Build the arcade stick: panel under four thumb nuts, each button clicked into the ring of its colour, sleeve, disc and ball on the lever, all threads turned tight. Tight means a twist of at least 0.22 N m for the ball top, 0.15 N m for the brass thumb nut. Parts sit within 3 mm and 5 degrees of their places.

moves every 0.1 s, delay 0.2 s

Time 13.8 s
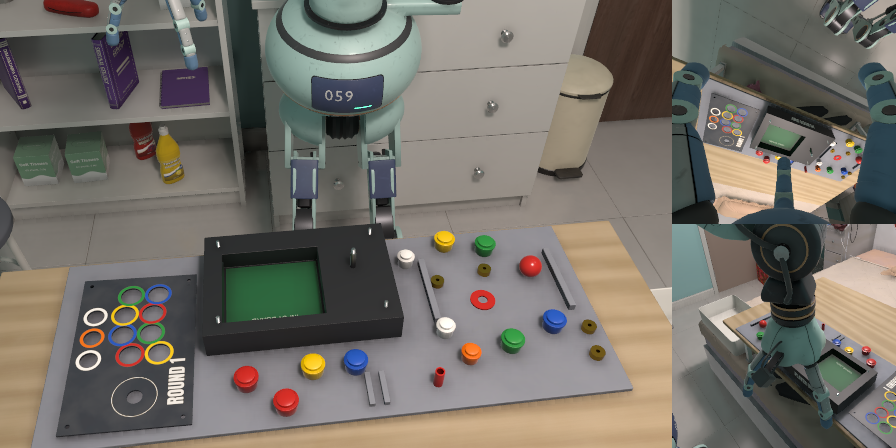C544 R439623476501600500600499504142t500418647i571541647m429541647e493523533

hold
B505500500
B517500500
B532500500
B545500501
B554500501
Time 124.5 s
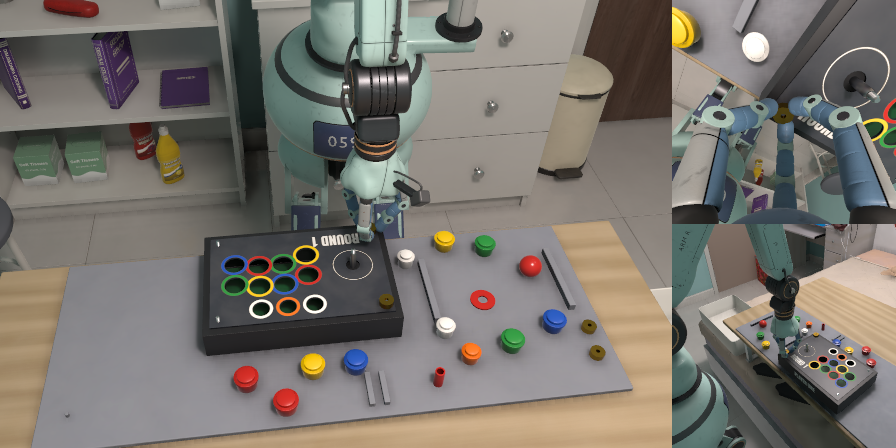C544 R514681435500600499403499477014t500485646i514506646m488509646e512537466

R500499501500528499500
R500499500500526500500
R500500500500516500500i486494492m508484492
R500500500500506500500
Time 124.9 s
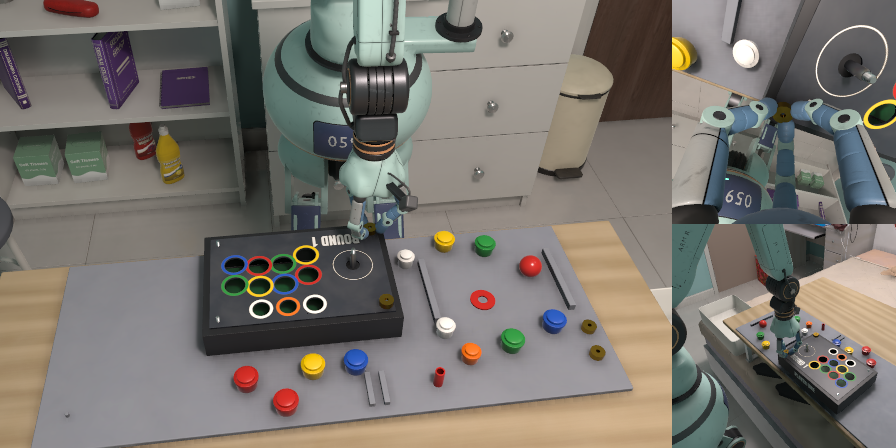C544 R514681436500600499400500504014t500484646i510510646m489509646e512537466

hold
R501499500
Rt500509496i490496495m508492495
R501500500500501500500t500503499i496498499m502496499
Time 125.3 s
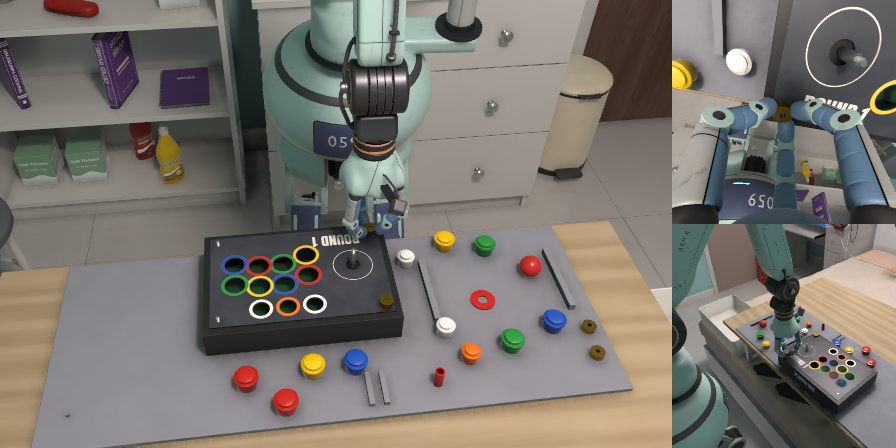C544 R514681436500600500402500518014t500484646i511510646m489509646e512537466

R501498500t500499500i501500500m499500500
R500492500t500496500i502501500m496500500
R501486500t500495500i504502499m495501499
R508486497t500494500i507503500m492502500
R517490492t500496500i507502500m494502500
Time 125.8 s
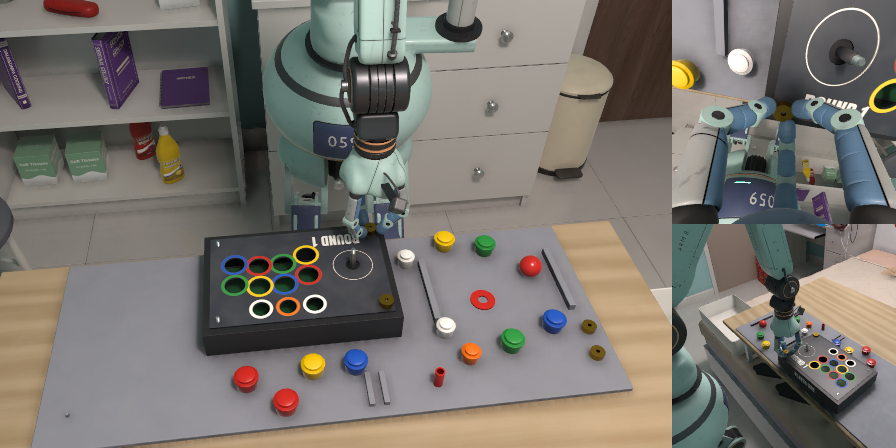C544 R514679436500600500402500519019t500481646i513510646m487510646e512535469

R528496486
R538501482500499500500i503500500m498500500
R543504480500495500500
R545504479500490500500
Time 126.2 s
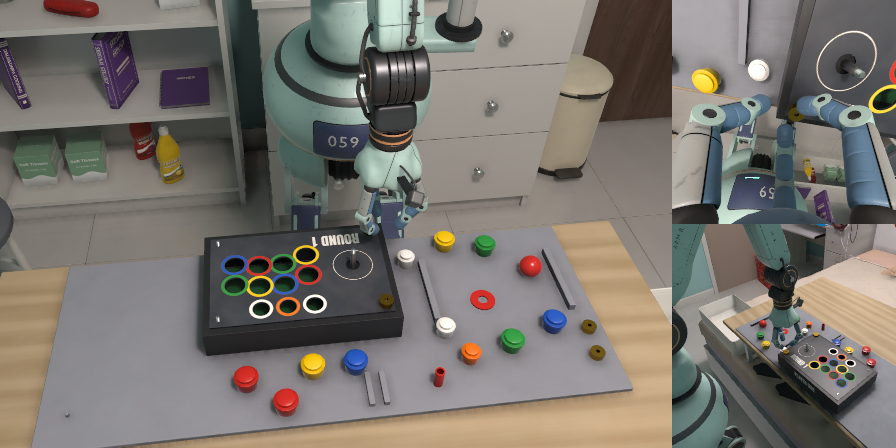C544 R523675431500600499402500519030t500476646i519513646m481512646e517535469

R546504479500481499500
R545505479500472499500
R546505479500464500500
R545504479500460500500
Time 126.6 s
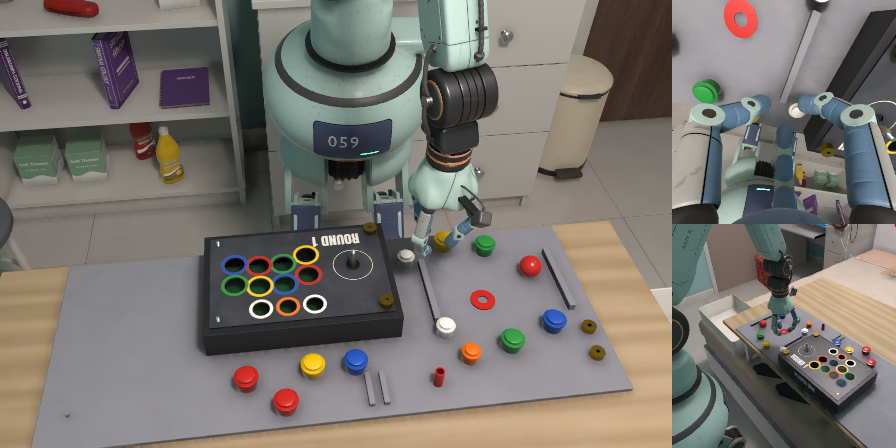C544 R543677422500600500400500497031t500476646i520512646m480512646e527541463

R546504479500457499500
R546505479500456499500
R545505479499455500500
R545504479499455500500
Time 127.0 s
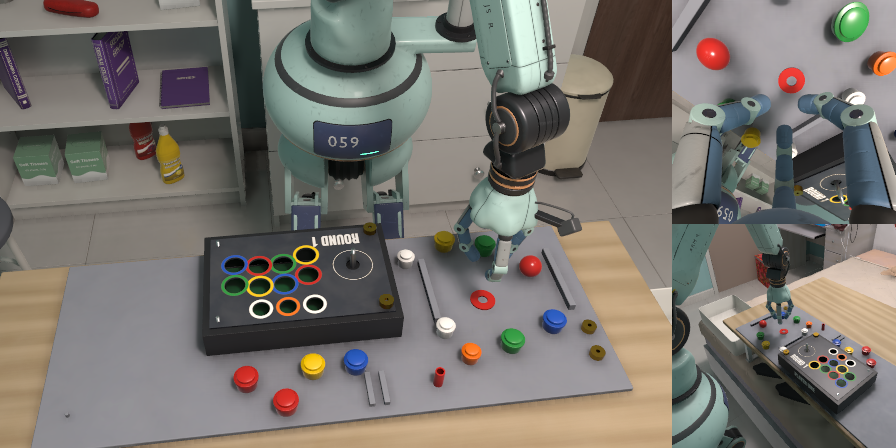C544 R560679414499600500415500448031t500476646i520512646m480512646e534547460

R545504479500459500500
R544506479500463499500
R541511481500467499500
R533516485500474500500
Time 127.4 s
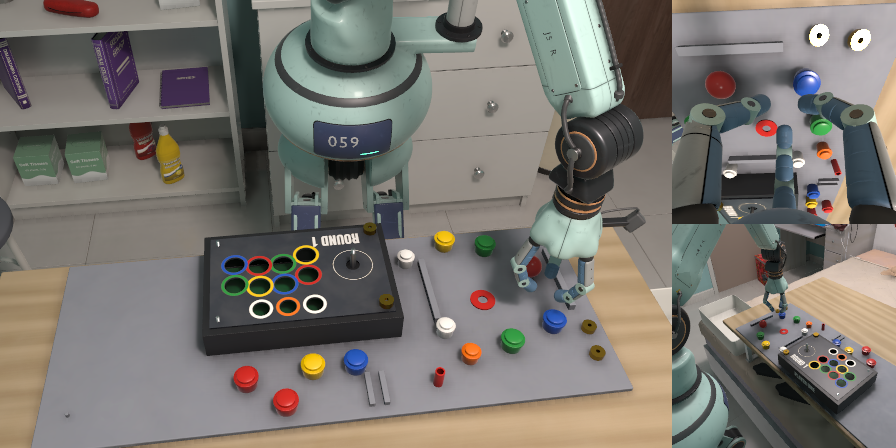C544 R582681404499600500470500404031t500476646i520512646m480512646e547560454

R521519490499484500500
R508518496
R502511499
R500503500500500499500
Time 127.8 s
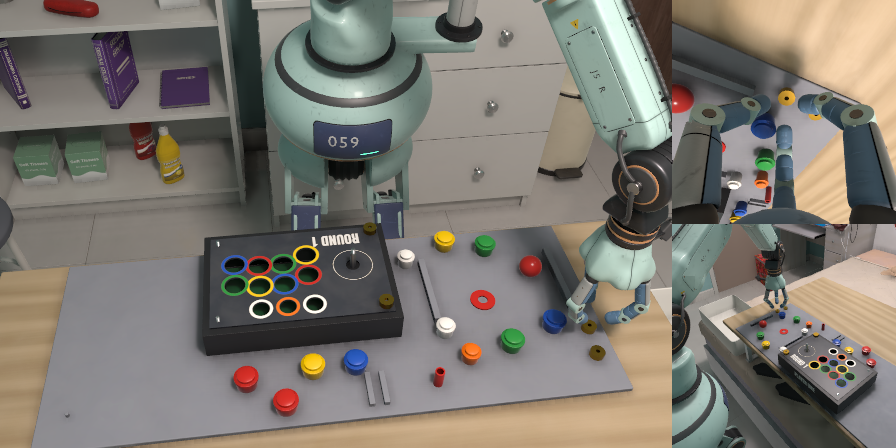C544 R593687398499600500501500400031t500476646i520512646m480512646e553569452

R500500500
hold
R500502500
R499509500
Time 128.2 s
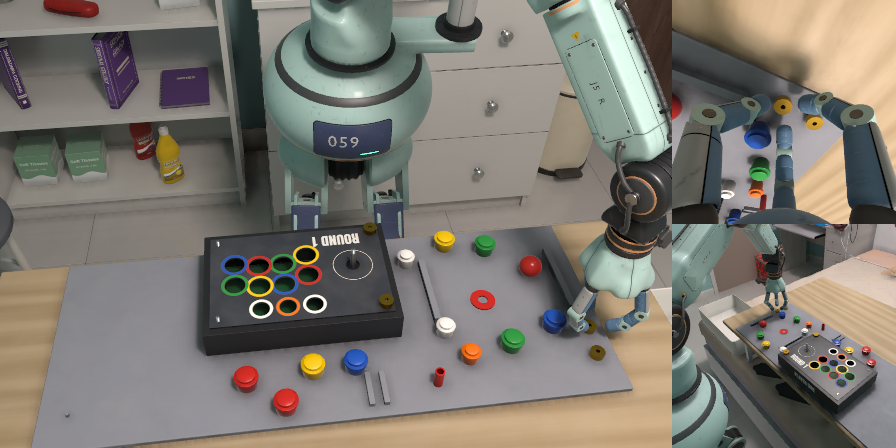C544 R594690398500600500502500400031t500476646i520512646m480512646e553571451

R498514500
R498510500
R499504500
hold
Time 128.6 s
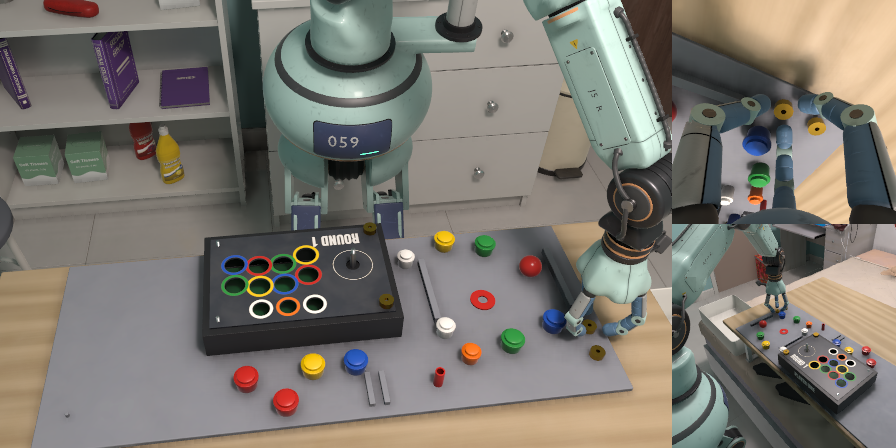C544 R594693398500600500502500400031t500476646i520512646m480512646e554573450

hold
Rt500505500i497498500m503498500
hold
Rm503498500
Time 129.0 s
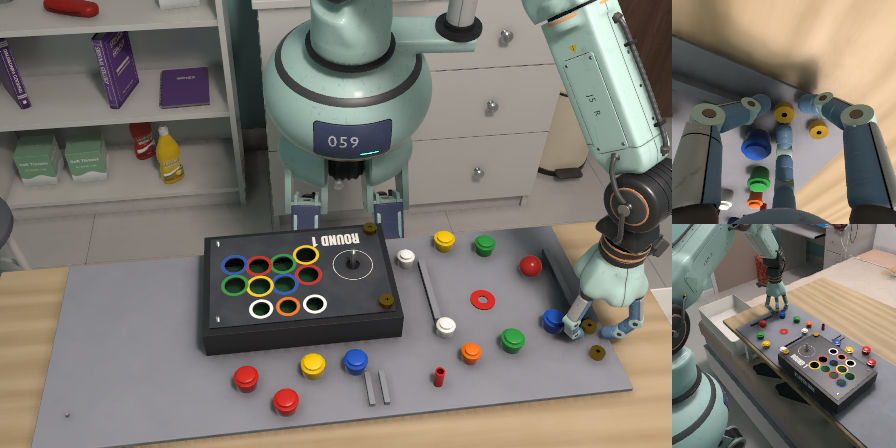C544 R593694398500600500502500400030t500477646i520512646m480512646e554573450

Rt500505500i497498500m503498500
Ri497498500m503498500
Rt500505500i497498500m503498500
Rt500505500i497498500m504498500
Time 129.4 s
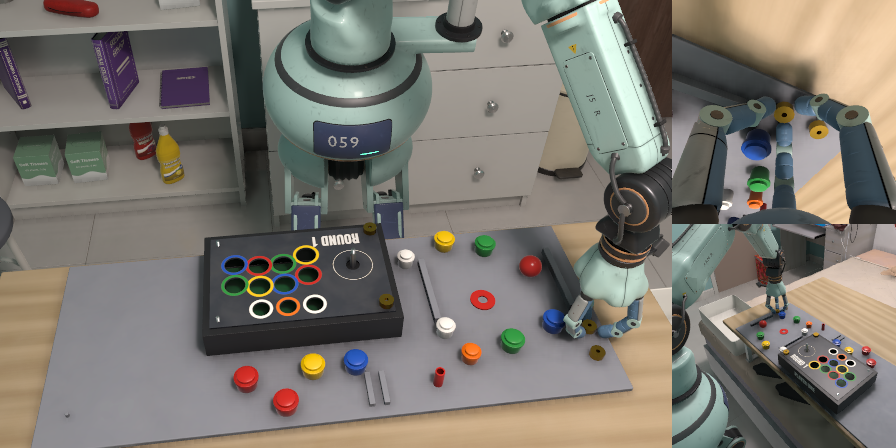C544 R593694398500600500502500400020t500484647i516510646m484510646e554573450

Rt500501500i500499500m500499500
Rt500504498i494496497m505496497
Rt500508495i489493493m511493493
R500498500500499500500t500512493i485491491m515491491
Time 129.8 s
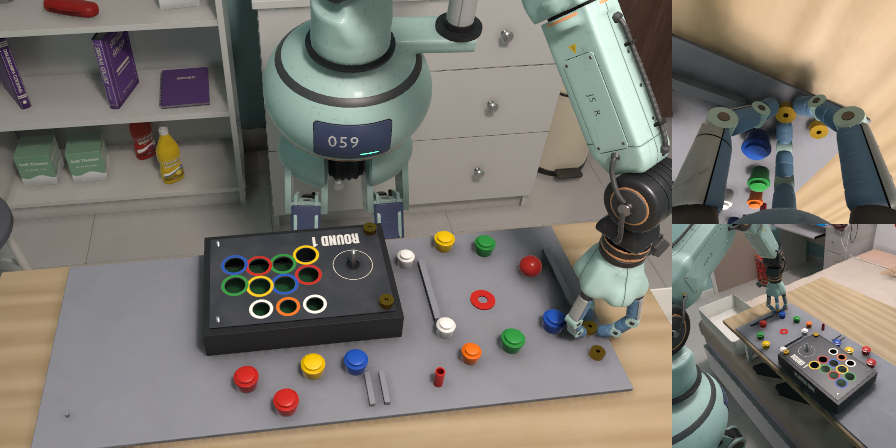C544 R593694398500600500502500400018t500485647i516509647m485509647e554573450

R500486500500493500500t500511494i486492493
R496473500500485500500i487493493m513493493
R482465499500480500500
R465465499500477501500i488492493m513492493
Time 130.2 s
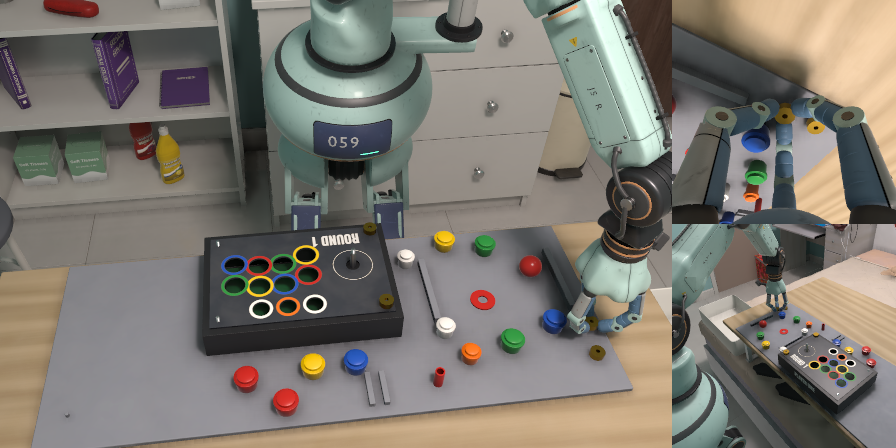C544 R593688398500600500513500401015t500486646i514509645m486508645e552569451

R451476498500474501500
R442489497500471501500
R438496497501469501500
R439497497501468501500
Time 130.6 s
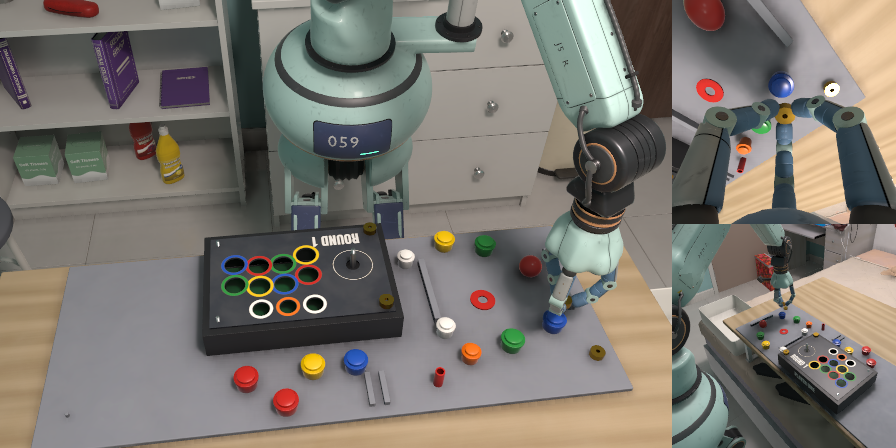C544 R573678397500600499550499413015t500486646i514509645m486508645e540557453

R439497497500466501500
R438496497500464501500
R439496497500464501500
R438497497500464501500
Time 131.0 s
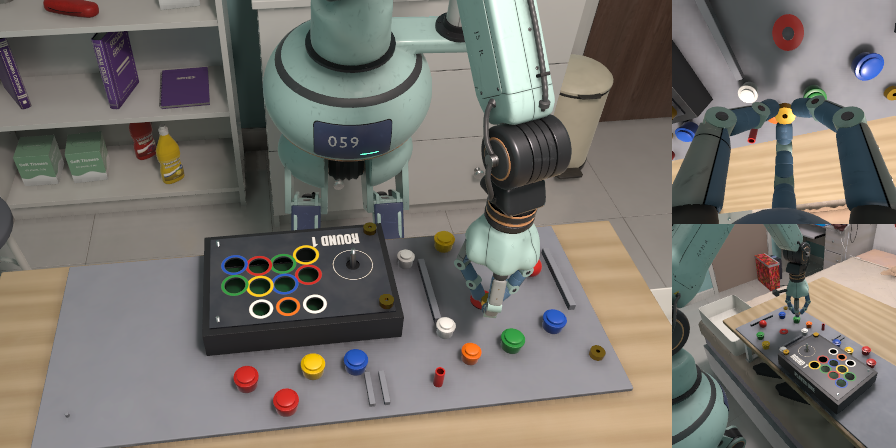C544 R550677397500600499581499442015t500486646i514509645m486508645e530552453

R439497497500464501500
R440496497500464501500
R438496497500464501500
R439497498500466502500
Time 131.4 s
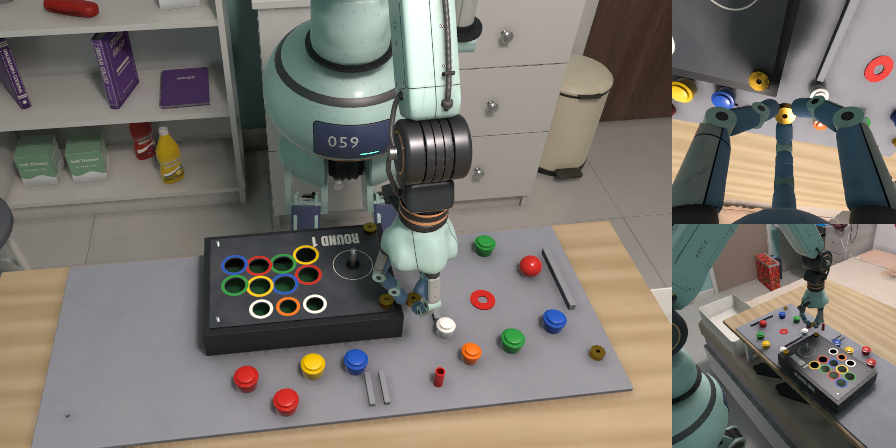C544 R520675395501600499600499499015t500486646i514509645m486508645e514548454

R440497497500467502500
R439497497500468501500
R438497497500470501500
R439496497500473501500
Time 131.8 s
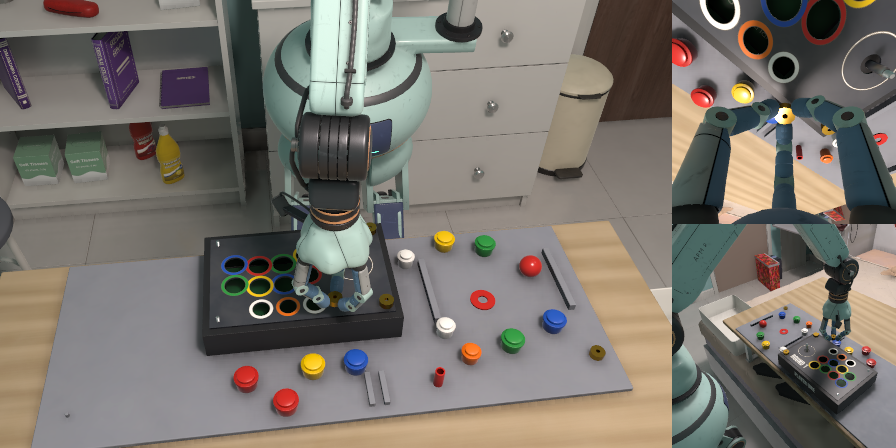C544 R494673394501600499589500546015t500486646i514509645m486508645e501548454

R442497498501476501500
R444498498500478501500
R455501498500484501500
R470503499500491501500
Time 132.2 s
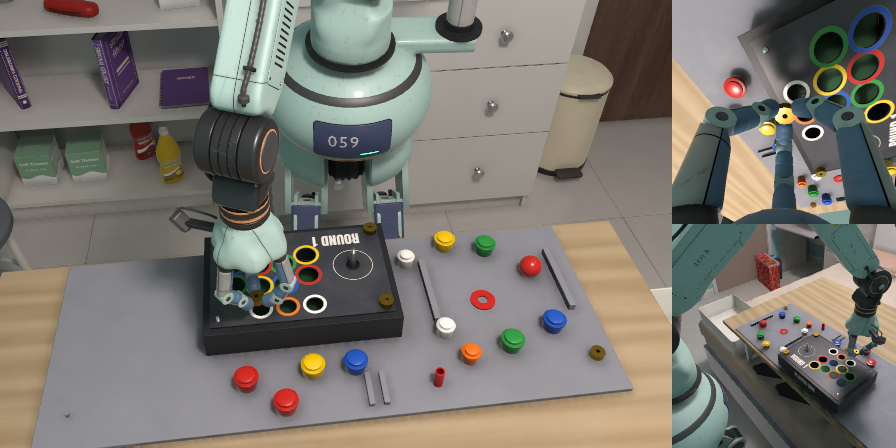C544 R468672393501600500566500575015t500486646i514509645m486508645e489551453

R485502499500496501500
hold
hold
R501500500
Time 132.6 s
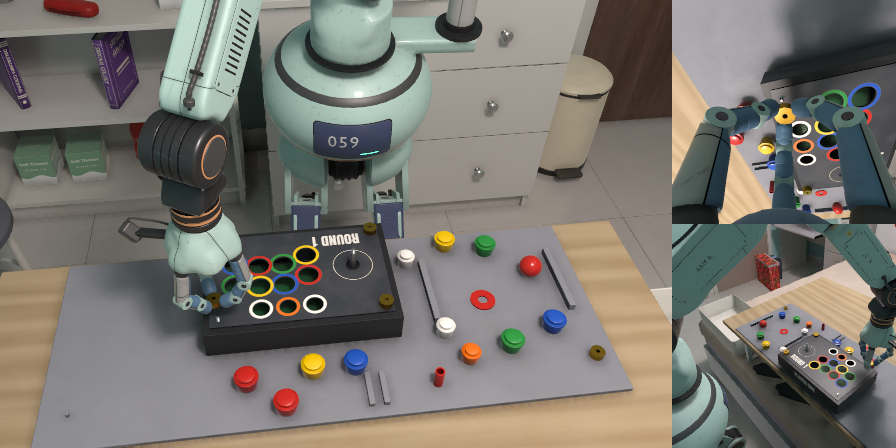C544 R460673393500600500560500580015t500486646i514509645m486508645e485553453

hold
hold
R501507498
R501513497
R501515497
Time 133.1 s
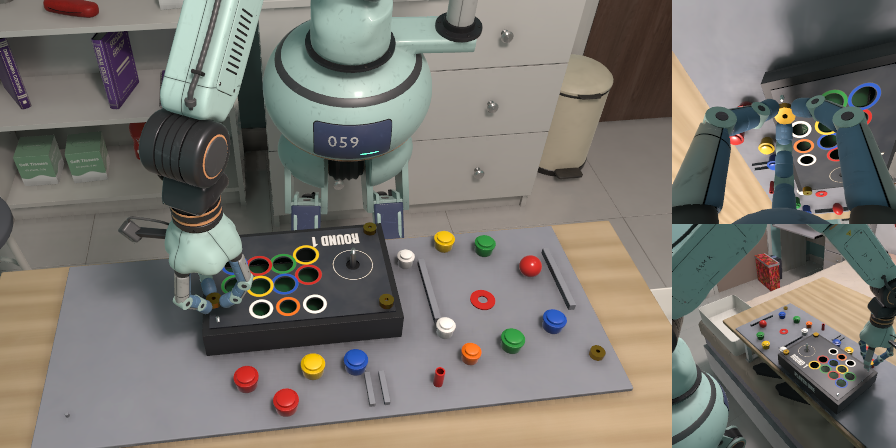C544 R460673393500600500560500580015t500486646i514509645m486508645e485553452

R501514499
R501508500
R500503500
hold
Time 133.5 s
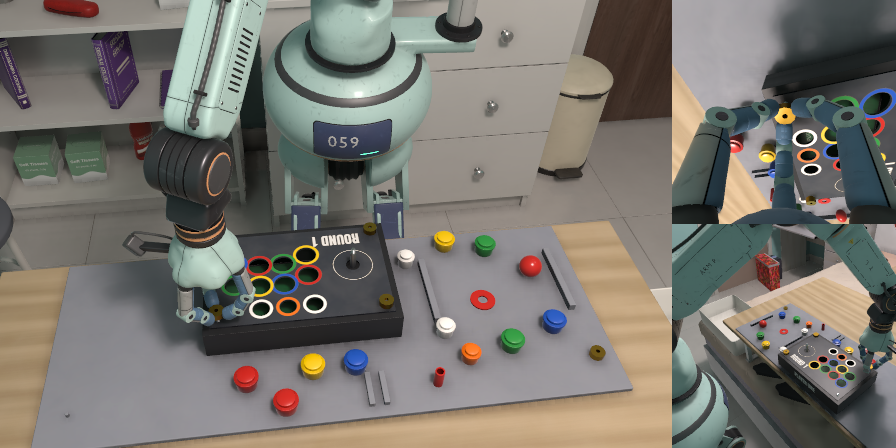C544 R460679392500600500560500580015t500486646i514509645m486508645e485557450

hold
R500502500500503500500
R500503500500509500500
R500502500500528500500
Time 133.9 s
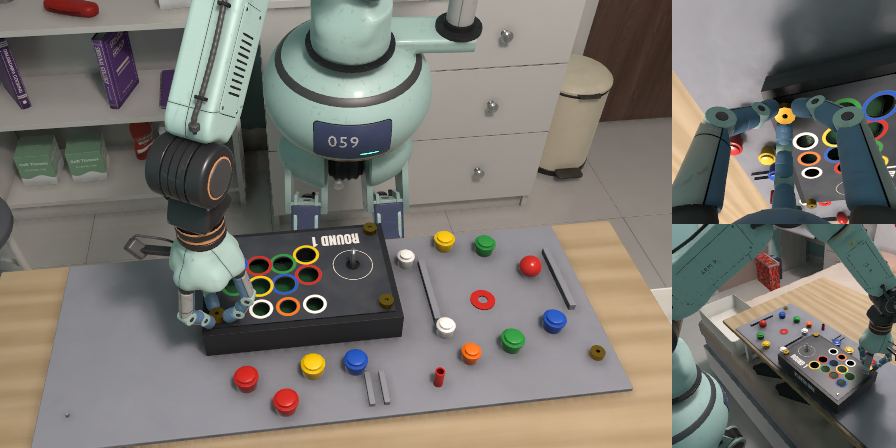C544 R460680392500600500560500580015t500486646i514509645m486508645e485557449

R500501500499548500500
R500501501499557500500
R500500501500559499500
R500501501500559499500m511491493
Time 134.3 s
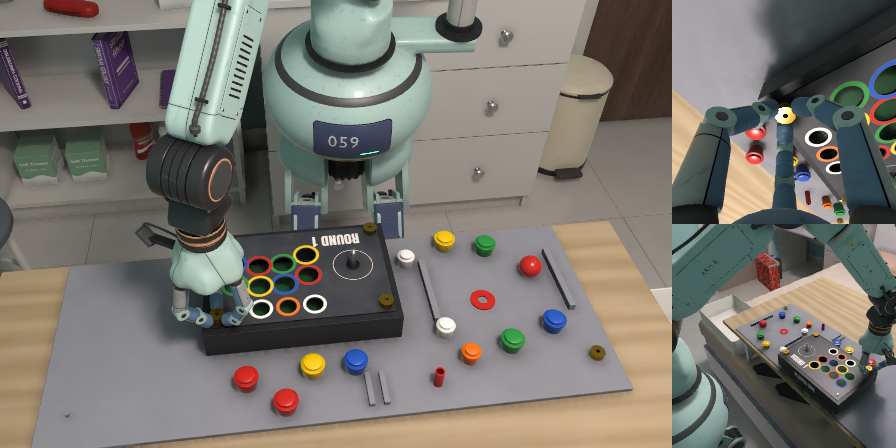C544 R460680392499600499592501540015t500486646i515508645m487509645e485557449

R500501501500560499500
R500500501500560499500
R501501501500560500500
R501500501500560500500
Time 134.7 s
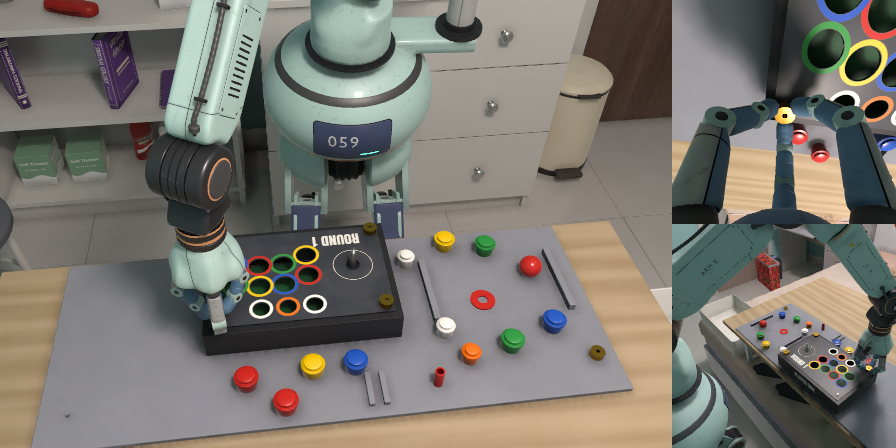C544 R460680392500600500594500465015t500486646i515508645m487508645e485557449

R501500501500559499500
R501501500499560499500
R501500500500559500500
R502500500500559500500
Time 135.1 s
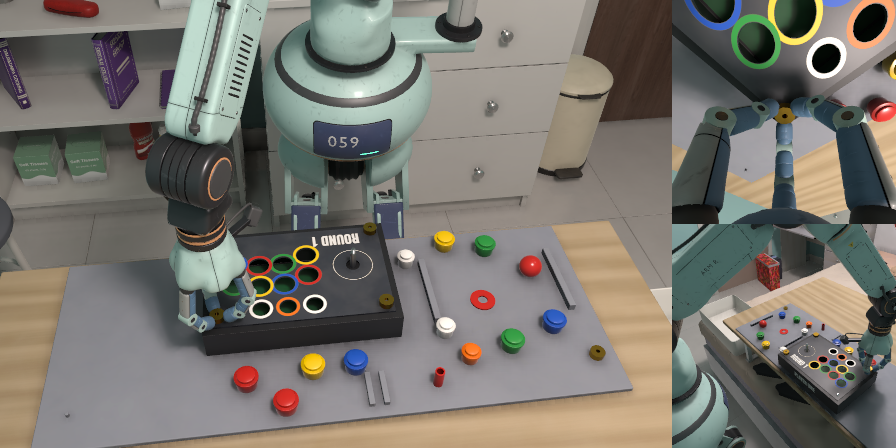C544 R460680392500600500520500402015t500486646i514508645m486508645e485557450

R502501500499560499500
R501500500499561499500
R501500499500559499500i488493494m512490493
R501500499500559500500
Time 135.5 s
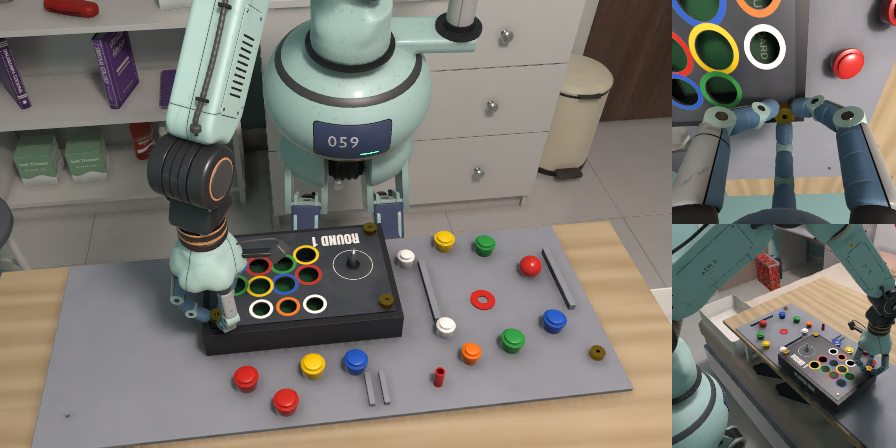C544 R461680392500600499437500423015t500486646i514508645m486509646e485557450

R501500499500560500500
R501500499499560500500
R500500499499560500500
R500500499499560499500
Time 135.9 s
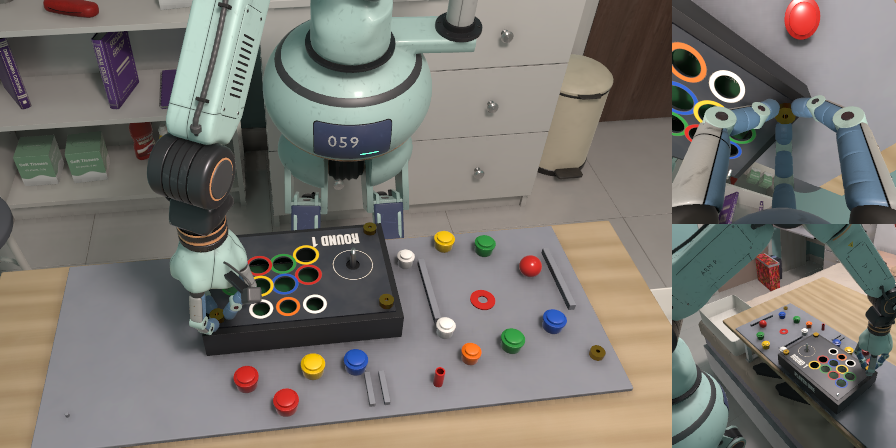C544 R461680392500600500401500489015t500486646i514509645m486508646e485557449

R500500499500559499500
R500500499500559500500
R500500499500561500500
R500500499499560500500
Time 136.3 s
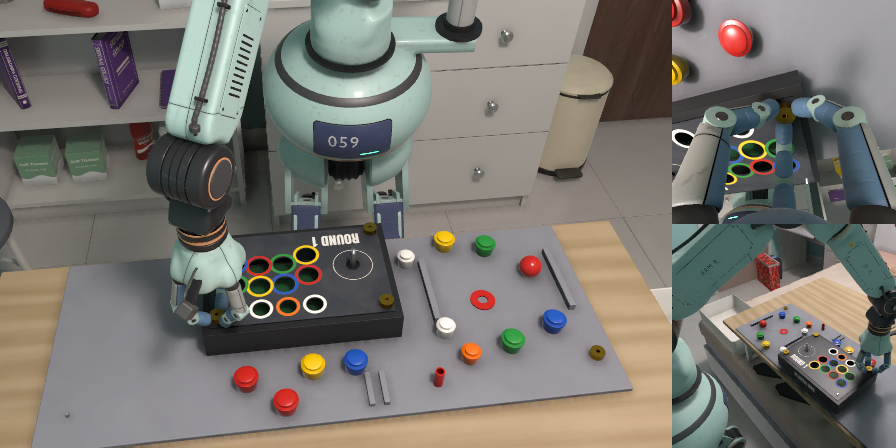C544 R461680392500600500437500578015t500486646i514509646m486508645e485557449

R499500499499556500500
R500500500500535500500
R500500500500514500500
hold
